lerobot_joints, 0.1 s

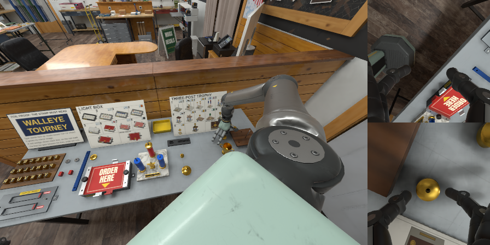R joints 78 73 -124 73 -55 9 0, 336 -624 31, -18 -1 -98, -4 100 0, 52, tips 0 -37 145, 23 102 130, 0 34 146, -23 103 129. L joints 115 75 -127 115 -75 0 -50, 421 421 224, 0 0 -100, 100 4 0, 56, tips 0 37 145, 23 -95 136, 0 -36 147, -23 -95 136. Torso joints 909. Base. Camera 115 -50 784, 51 -42 -75, -63 -77 0
{"right_j1.pos": 77.5, "right_j2.pos": 73.2, "right_j3.pos": -124.3, "right_j4.pos": 72.5, "right_j5.pos": -54.7, "right_j6.pos": 9.1, "right_j7.pos": 0.3, "right_grip.pos": 42, "right_thumb_x.pos": 0.0, "right_thumb_y.pos": -36.6, "right_thumb_z.pos": 144.6, "right_index_x.pos": 23.0, "right_index_y.pos": 102.3, "right_index_z.pos": 129.5, "right_middle_x.pos": 0.0, "right_middle_y.pos": 33.5, "right_middle_z.pos": 146.3, "right_ring_x.pos": -23.0, "right_ring_y.pos": 102.6, "right_ring_z.pos": 128.7, "left_j1.pos": 114.8, "left_j2.pos": 74.6, "left_j3.pos": -127.1, "left_j4.pos": 114.7, "left_j5.pos": -75.3, "left_j6.pos": 0.5, "left_j7.pos": -49.6, "left_grip.pos": 44, "left_thumb_x.pos": 0.0, "left_thumb_y.pos": 37.3, "left_thumb_z.pos": 144.6, "left_index_x.pos": 23.0, "left_index_y.pos": -94.6, "left_index_z.pos": 135.9, "left_middle_x.pos": 0.0, "left_middle_y.pos": -36.0, "left_middle_z.pos": 146.7, "left_ring_x.pos": -23.0, "left_ring_y.pos": -94.6, "left_ring_z.pos": 135.9, "t1.pos": 909.3, "forward.pos": 0.0, "left.pos": 0.0, "turn_left.pos": 0.0}

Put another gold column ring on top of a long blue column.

{"right_j1.pos": 75.1, "right_j2.pos": 71.8, "right_j3.pos": -124.2, "right_j4.pos": 70.8, "right_j5.pos": -52.3, "right_j6.pos": 9.8, "right_j7.pos": 0.8, "right_grip.pos": 25, "right_thumb_x.pos": 0.0, "right_thumb_y.pos": -25.6, "right_thumb_z.pos": 144.6, "right_index_x.pos": 23.0, "right_index_y.pos": 102.3, "right_index_z.pos": 129.7, "right_middle_x.pos": 0.0, "right_middle_y.pos": 21.5, "right_middle_z.pos": 146.3, "right_ring_x.pos": -23.0, "right_ring_y.pos": 101.9, "right_ring_z.pos": 129.1, "left_j1.pos": 114.9, "left_j2.pos": 74.6, "left_j3.pos": -127.1, "left_j4.pos": 114.8, "left_j5.pos": -75.3, "left_j6.pos": 0.4, "left_j7.pos": -49.6, "left_grip.pos": 44, "left_thumb_x.pos": 0.0, "left_thumb_y.pos": 37.1, "left_thumb_z.pos": 144.7, "left_index_x.pos": 23.0, "left_index_y.pos": -98.5, "left_index_z.pos": 132.2, "left_middle_x.pos": 0.0, "left_middle_y.pos": -35.4, "left_middle_z.pos": 146.6, "left_ring_x.pos": -23.0, "left_ring_y.pos": -98.5, "left_ring_z.pos": 132.1, "t1.pos": 909.4, "forward.pos": 0.1, "left.pos": -0.3, "turn_left.pos": 0.0}
